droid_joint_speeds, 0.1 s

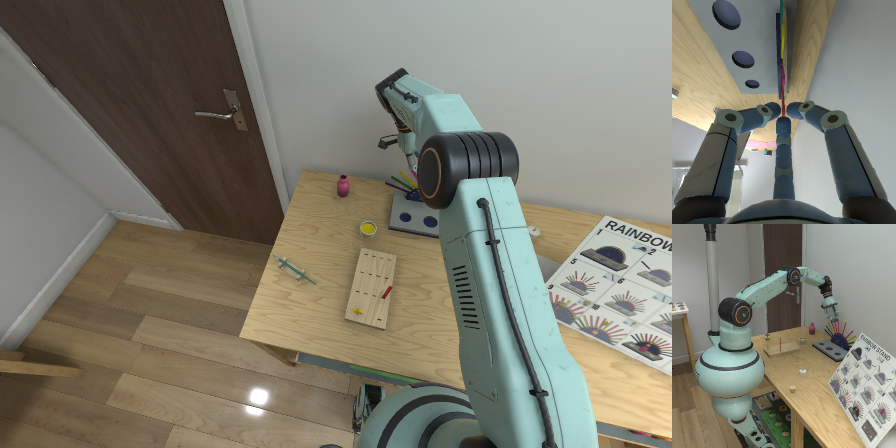R joints -18 61 44 -32 81 57, 658 85 188, 2 -52 -86, 86 -43 28, 7, tips 0 -13 146, 10 6 147, -9 5 146. Torso joints 317. Base. Head 12 57. Camera 37 225 756, 53 11 -84, 21 -98 0

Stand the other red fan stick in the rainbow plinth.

[0.00, 0.00, 0.00, 0.00, 0.00, 0.00, 0.89, 0.000, 0.000, 0.000, 0.000, 0.000, 0.000, 0.000, 0.000, 0.000, 0.000, 0.000, 0.000, 0.00, 0.00, 0.00]
